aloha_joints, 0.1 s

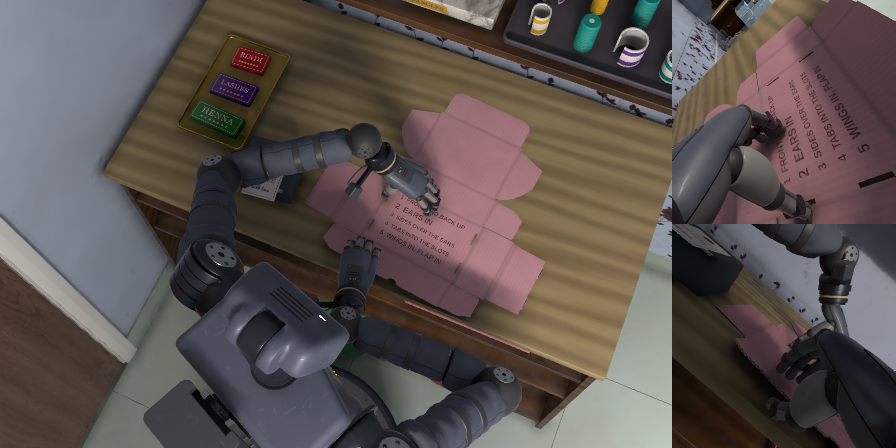R joints 55 8 -103 121 -10 -81 81, 347 156 30, 35 27 -90, 71 55 44, 31, tips 15 24 124, 21 70 125, 4 70 126, -12 70 122, -28 72 110. L joints 40 44 -43 97 77 -67 -34, 529 179 15, 2 -1 -100, -40 91 -2, 90, tips 14 7 124, 21 -97 126, 4 -99 124, -12 -99 122, -27 -98 106. Torso joints 620. Base. Camera -53 -334 1749, 23 31 -92, 74 -67 -4
[0.699, 0.774, -0.743, 1.691, 1.345, -1.177, -0.588, 0.93, 0.014, 0.007, 0.124, 0.021, -0.097, 0.126, 0.004, -0.099, 0.124, -0.012, -0.099, 0.122, -0.027, -0.098, 0.106, 0.968, 0.135, -1.797, 2.110, -0.174, -1.419, 1.416, 0.32, 0.015, 0.024, 0.124, 0.021, 0.070, 0.125, 0.004, 0.070, 0.126, -0.012, 0.070, 0.122, -0.028, 0.072, 0.110, 0.620, 0.000, 0.000, 0.000]

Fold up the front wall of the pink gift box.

[0.674, 0.769, -0.756, 1.660, 1.346, -1.164, -0.620, 0.78, 0.015, -0.005, 0.127, 0.021, -0.093, 0.127, 0.004, -0.096, 0.125, -0.012, -0.099, 0.122, -0.028, -0.099, 0.105, 1.006, 0.153, -1.744, 2.073, -0.107, -1.349, 1.390, 0.32, 0.015, 0.024, 0.124, 0.021, 0.070, 0.125, 0.003, 0.070, 0.125, -0.012, 0.070, 0.122, -0.028, 0.072, 0.110, 0.619, 0.000, 0.000, 0.000]
